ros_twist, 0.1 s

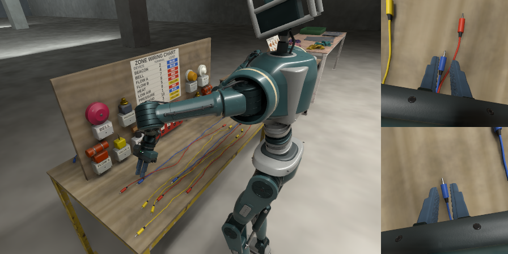R 451 -380 49, -1 -50 -86, -100 0 1, 20. L 455 390 52, 0 49 -87, 100 0 0, 20. Base. Camera -206 844 744, 53 -68 -51, -80 -60 -3

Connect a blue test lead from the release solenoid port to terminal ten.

right_twist: {linear: {x: 0.006, y: -0.004, z: -0.045}, angular: {x: 0.00, y: 0.00, z: 0.00}}
right_gripper: {position: 0.020}
left_twist: {linear: {x: 0.000, y: -0.005, z: -0.066}, angular: {x: 0.00, y: 0.00, z: 0.00}}
left_gripper: {position: 0.020}
cmd_vel: {linear: {x: 0.000, y: 0.000}, angular: {z: 0.00}}
